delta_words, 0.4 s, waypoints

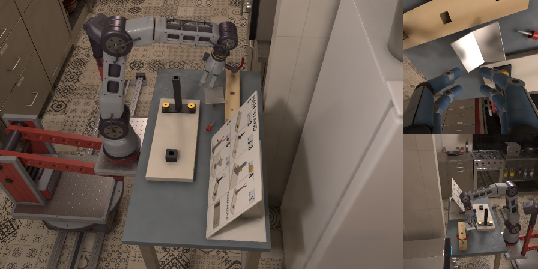R 7 1005 1133, -27 95 14, -32 5 -95, 30, tips 18 -23 147, 18 23 147, -18 24 147, -18 -24 147. Base. Camera 1121, -1 76 65, 100 2 0

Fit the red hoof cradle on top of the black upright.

R right 65 up 44 away 82 tipnear 3 ccw 6 tipright 25 open 1t500500500i500500500m500499500r500501500 B500500500
